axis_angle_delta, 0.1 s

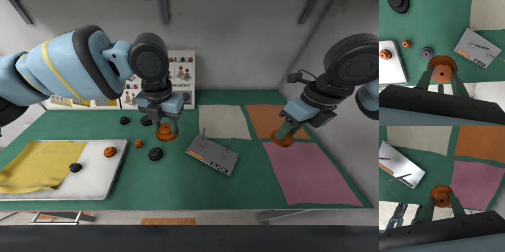R 425 -287 1013, 0 0 -100, 35 -94 0, 37. L 449 74 1007, -1 -1 -100, -28 -96 1, 43. Base. Head 0 49. Camera 191 0 1311, 66 0 -75, 0 -100 0

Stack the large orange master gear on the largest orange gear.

right position: 0.0 0.0 0.0; gripper: 0.0
left position: 1.6 -3.0 0.0; rotation: -0.01 -0.14 0.99 3.5; gripper: 3.3
base: 0.0 0.0 0.0
head: -0.1 0.0
